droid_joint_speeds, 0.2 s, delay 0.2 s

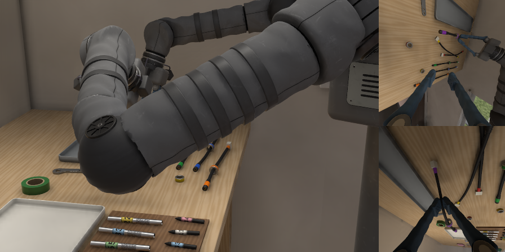R joints 80 13 -93 45 -93 71 83, 718 -40 859, 12 42 -90, -96 -18 -21, 4. L joints 45 51 -47 113 104 -72 87, 526 116 950, 24 -68 -70, 24 -65 72, 34. Camera -199 946 1295, 56 -76 -32, -81 -59 -1

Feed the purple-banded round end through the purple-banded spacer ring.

[0.12, -0.29, -0.46, 0.07, -0.53, 0.04, 0.56, 1.00, 0.34, -0.37, -0.49, -0.12, -0.06, -0.68, 0.69, 0.72]
